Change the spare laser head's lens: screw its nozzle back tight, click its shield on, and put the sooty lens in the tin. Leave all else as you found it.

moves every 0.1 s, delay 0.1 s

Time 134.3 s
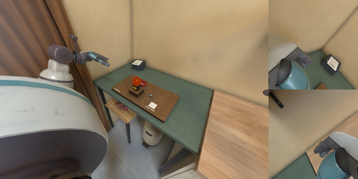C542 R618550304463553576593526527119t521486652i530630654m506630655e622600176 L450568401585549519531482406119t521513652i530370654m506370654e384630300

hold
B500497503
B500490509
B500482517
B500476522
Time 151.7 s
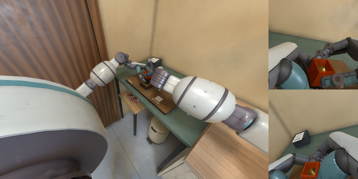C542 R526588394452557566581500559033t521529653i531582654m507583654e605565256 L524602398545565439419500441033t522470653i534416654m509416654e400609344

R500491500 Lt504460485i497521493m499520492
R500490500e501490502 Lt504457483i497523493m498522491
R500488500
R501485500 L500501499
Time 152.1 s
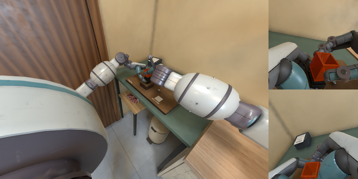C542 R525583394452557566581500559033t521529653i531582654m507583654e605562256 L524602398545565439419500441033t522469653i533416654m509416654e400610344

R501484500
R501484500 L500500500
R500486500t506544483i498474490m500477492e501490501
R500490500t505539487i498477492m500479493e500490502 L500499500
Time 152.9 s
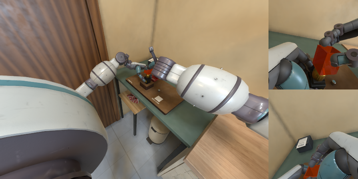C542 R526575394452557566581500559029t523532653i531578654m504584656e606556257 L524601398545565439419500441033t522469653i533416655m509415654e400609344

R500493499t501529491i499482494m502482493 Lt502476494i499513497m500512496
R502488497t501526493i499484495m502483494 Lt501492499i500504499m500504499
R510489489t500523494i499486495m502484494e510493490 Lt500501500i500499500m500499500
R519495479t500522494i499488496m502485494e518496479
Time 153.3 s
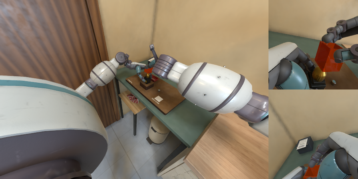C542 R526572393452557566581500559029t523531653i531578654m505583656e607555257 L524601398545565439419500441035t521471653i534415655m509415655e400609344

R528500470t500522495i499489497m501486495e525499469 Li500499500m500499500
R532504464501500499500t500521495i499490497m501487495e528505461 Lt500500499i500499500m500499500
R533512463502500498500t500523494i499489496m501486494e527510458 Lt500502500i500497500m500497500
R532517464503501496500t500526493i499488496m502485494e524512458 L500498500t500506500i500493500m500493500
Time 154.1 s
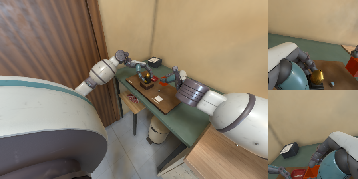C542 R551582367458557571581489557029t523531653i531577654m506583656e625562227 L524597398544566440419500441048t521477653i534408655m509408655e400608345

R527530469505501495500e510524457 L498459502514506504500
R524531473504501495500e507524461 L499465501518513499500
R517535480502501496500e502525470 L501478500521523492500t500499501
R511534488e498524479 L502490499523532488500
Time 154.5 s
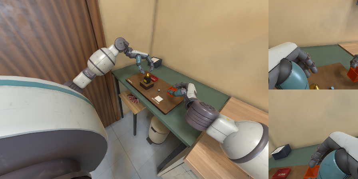C541 R562596354464555575581478554029t523531653i531578654m506583656e629574208 L522581399535581452410513458047t521476653i534408655m509408655e401596355

R505527495501500499500e497518488 L504497498524538486500t500499500
R502518499t498520495i499491497m501487494 L504498497523540486500
R501511500t498518496i499492498m501487495 L504497496522541488500
R501507500 L504497496521542489500
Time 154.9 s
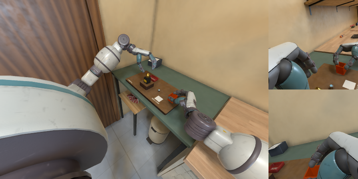C542 R563604353465555576581477554030t523530653i531578654m506583656e628579204 L523580398528588462407534510046t521475653i534408655m509408655e410597359

R500506499 L505497496520544491500e543483524
R500508499t498521495i499491497m501486495 L505498496519544493500e533467526
R499507500t497523494i499488496m501485494 L504497497517542495500e529464524
Rt496525493i499486495m501483493 L503498498516540496500e535474519
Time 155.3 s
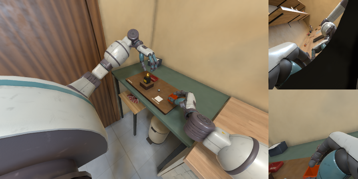C541 R564606353465554576581477554029t525532653i531579655m505584656e627581203 L524579397519595474437532570046t521475653i534408655m509408655e426590368

L504499498512534497500e528477515
R499506501i499485495 L504499498509526499500e511468514
Rt495524493 L502499499507520500500e498459513
L501499499506518500500e495457511
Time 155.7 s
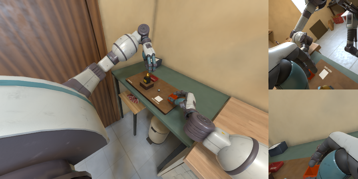C541 R564606353465554576581477554029t525532653i531579655m505584656e627581203 L525578396513598482475521595046t521475653i534408655m509408655e435578375

L502499499505517500500e498457510
L503500499505516500500e499459508
L502500499505515500500e501461507
L501500499504515500500e501463505
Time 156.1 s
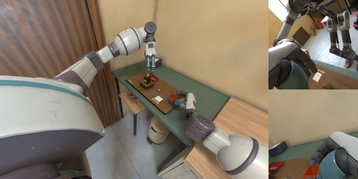C541 R564606353465554576581477554029t525532653i531579655m505584656e627582203 L526578396510599487499513599046t521475653i534408655m509408655e434561379

Rt494524493 L501500499504514501500e503464504
L502500500504514501500e505465503
L502500500504514501500e506467502
L501500499504514501500e508467502
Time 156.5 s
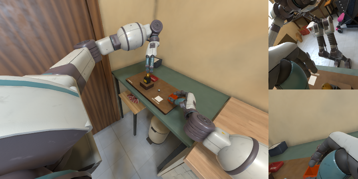C541 R564606353465554576581477554029t525532653i531579655m505584656e628582203 L526578396507599491519508598046t521475653i534408655m509408655e435546381

Rt493524493 L501500499504515501500e509465501
L501500500504516502500e509464500
Re500502500 L501500500504516502500e511465499
L501500499504516502500e512468498
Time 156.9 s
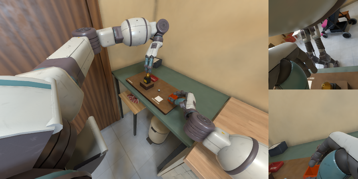C541 R564606353465554576581477554029t524532653i531579655m505584656e628581203 L526577395504600495540503592046t521475653i534408655m509408655e439532381

L501499499504515502500e510470497
Rt492524492m501482492 L501500500503515502500e511474497
L501501500502511502500e508481497
L501500501501506501500
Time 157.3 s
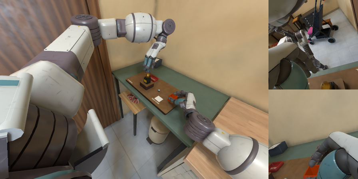C541 R564606353465554576581477554029t524532653i531579655m505584656e628582203 L526577395501600499559500581046t521475653i534408655m509408655e443520381

hold
Rt491523493 L500500501
hold
R499504501t495512497i499493498m501491497
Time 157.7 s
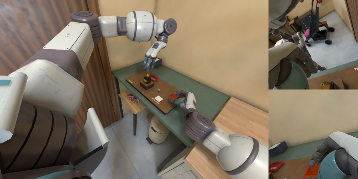C541 R564605353465554576581477554029t524532653i531579654m505584656e628582203 L526577395500600500561500579046t521475653i534408655m509408655e444517380

R500502500t501500500i501500500m500499500
R500500500t500499500i500501500m500501500
Ri500501500
R500500501t499500500i499502500
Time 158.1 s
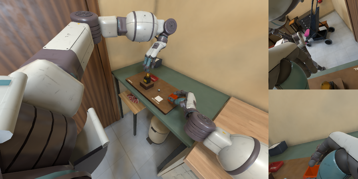C542 R564605352465555576581477554032t525530653i531580655m505586656e628581203 L526577395500600500561500579046t521475653i534408655m509408655e444517380

R500500500500500499500t499499500i500502500m500501500
Rt499495500i500506500m500505499
R500501500500500500500t498491500i500513500m501509499e501496501
R501502501498500502500t498490500i499518500m501510499
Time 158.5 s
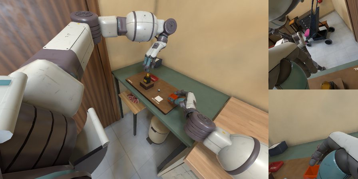C542 R564605352465555576581476554039t524527653i531584654m505589656e628581203 L526577395500600500561500579046t521475653i534408655m509408655e444517380

R502502501496499505500t498490500i499513500m501509499
R503503501494498508500t499495500i499506500m500505499
R505503501494498508500t499498500m500502500
R505504501493498508500
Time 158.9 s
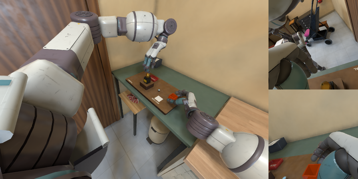C542 R564606353459556572581486557061t522517653i530599655m506599654e629578203 L526577395500600500561500579046t521475653i534408655m509408655e444517380

R504505501493499508500i500499500e504484501
R503503501495499506500e504486501
R501501500497499503500
hold
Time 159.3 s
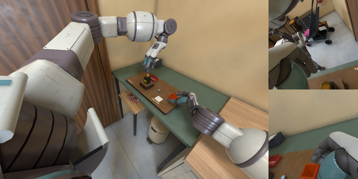C542 R566608353453557567581498559061t522517653i530598655m506599655e630573204 L526577395500600500561500579046t521475653i534408655m509408655e444517380

R500499500500500500500
hold
hold
R499500500500501500500t500504500i500497500m500496500
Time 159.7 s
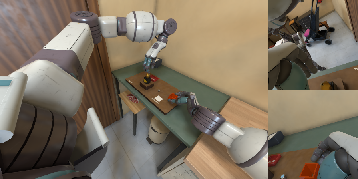C542 R566608353452557567581499559061t522517653i530598655m506599655e630572204 L526577395500600500561500579046t521475653i534408655m509408655e444517380

R498501499t500505500i500495500m500494500
R498501498500501500500t500505500i500495500
R498501498500502500500t500504500i500495500m500494500
Rt500504500i500495500m500494500
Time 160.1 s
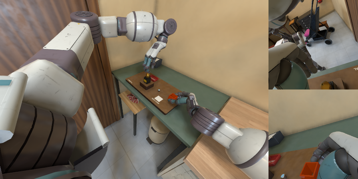C542 R565608352453557567582499558051t522522653i530593655m506593655e630573204 L526577395500600500561500579046t521475653i534408655m509408655e444517380

Rt500504500i500495500m500494500
Rt500504500i500495500m500494500
R500500500500499499500t500504500i500495500m500494500
Rt500504500i500495500m500494500
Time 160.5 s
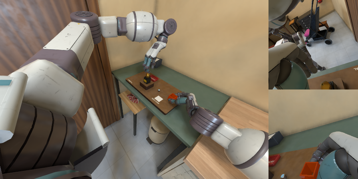C542 R565608352454557568582499557040t522526653i530587655m506586655e630574204 L526577395500600500561500579046t521475653i534408655m509408655e444517380

R500500500500500500500t499500500i500495500m500499500
Rt500505499i500497499m500498499
Rt501517496i500491497m500494497
Rt502528493i500485496m500491497
Rt502530491i500483495m500490496
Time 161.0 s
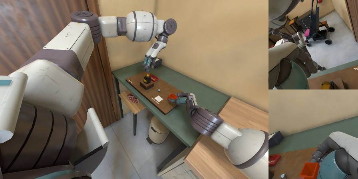C542 R565608352454558568582499557036t522527653i530584654m506583655e630574204 L526577395500600500561500579046t521475653i534408655m509408655e444517380

R500498500t502530492i500482495m500489496
R500491500
R501483498e503487500
R503476490e507481491
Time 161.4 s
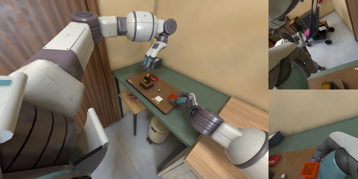C542 R565607352454558568582499557034t522529653i530583654m505583655e630573204 L526577395500600500561500579046t521475653i534408655m509408655e444517380

R505474480500499500500e509479481
R507479469e510482470
R508485465500498501500e509486464
R507493471e506491469
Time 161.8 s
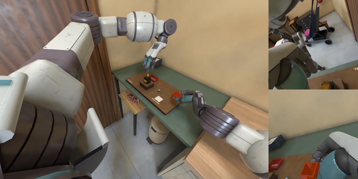C542 R566598345453557567582499558034t522529653i530583654m505583655e633566197 L526577395500600499561500579046t521475653i534408655m509408655e444517380

R505496481
R502499491
R500500498
hold
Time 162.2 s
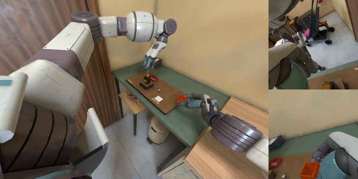C541 R568596336452557567581499559034t522529653i530583654m505583655e635564187 L526577395500600500561500579046t521475653i534408655m509408655e444517380

R500500500500499500500
hold
hold
L498507501t500499500i500502500m500502500
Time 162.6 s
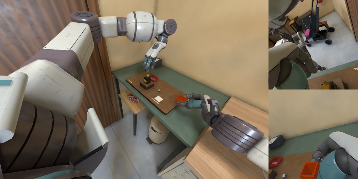C542 R568596336452557566580499559034t522529653i530583654m505583655e635563187 L526577395500600499561500579046t521475653i534408655m509408655e444517380

L496516502t500495500i500506500m500506500
R500500501 L494525503
L495528503t500496500i500506500m500506500
L496525502t500496500i500506500m500506500e498507501
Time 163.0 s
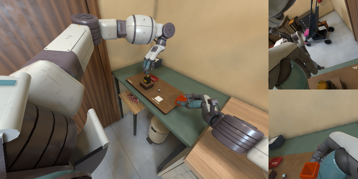C542 R568596336452557566580499559034t522529653i530583654m505583655e635563187 L525583395500600499561500579038t522472653i534413655m509413655e443520380

L498517501t500496500i500506500m500506500e499502500
L500507500t500496500i500506500m500506500
Lt500496500i500506500m500506500
Lt500496500i500506500m500506500
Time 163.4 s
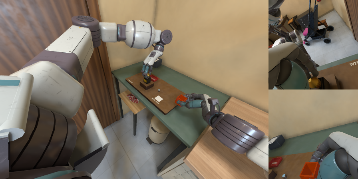C542 R568595336452557566580499559034t522529653i530583654m505583655e635563187 L524590396500600500561500579026t522467653i534421655m509421655e443521380

L500500500500499500500t499500500i500502500m500506500
Lt500494499i499504499m500503499
L500501500500500500500t501480495i498510497m499508496
Lt503473491i498513495m499510494
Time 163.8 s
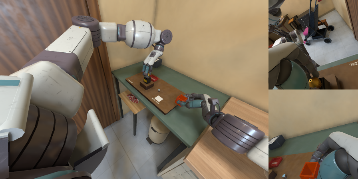C542 R568595336452557566580499559034t522529653i530583654m505583655e635563187 L524590396500600500561500580022t521467654i534424655m509425655e443521380

L500500500t502475492m499511495
Lt503474492i498514495m500512495
hold
L500499500500497500500t503472491i498516495m500513494
L500500500501478500500t503469489m499514493
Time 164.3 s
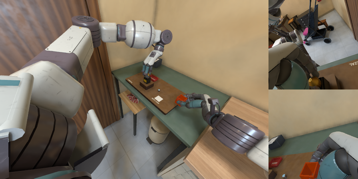C542 R568595336452557566580499559034t522529653i530583654m505583655e635563187 L524590396500600500561500579019t522464653i534424655m509425654e443521380

L500500500501458500500i497517494m499515493e475507498
L499499500500446500500t504466488i496517494m498516493
L500499500499444499500t509463486i496518493m498519492e456510493
Rt504529491i499481494 L500499500500443499500t513459483i496519492m498521490
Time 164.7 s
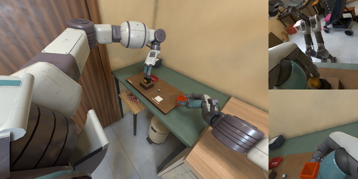C542 R568595336452557566580499559034t522529653i530583654m505583655e635563187 L524591396499600501517499599018t515464653i535427654m509424655e434524380

L501498499500443499500t514457481i496520491m499522489e444514486
L500498499500443499500
L499499500500445498500i494521491
L499499500500448498500
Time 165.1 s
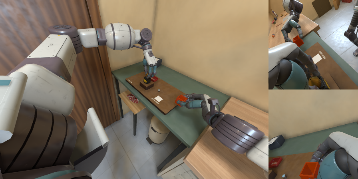C542 R568596336451557566580499559034t522529653i529584654m505583654e635563187 L524591396498600500433499574017t520463653i536425655m510425655e408532373

L499499499500451499500
L500499498501455499500t508458482i495524490
L500499498501459499500
Rt502529492m501489496 L500499498501462499500
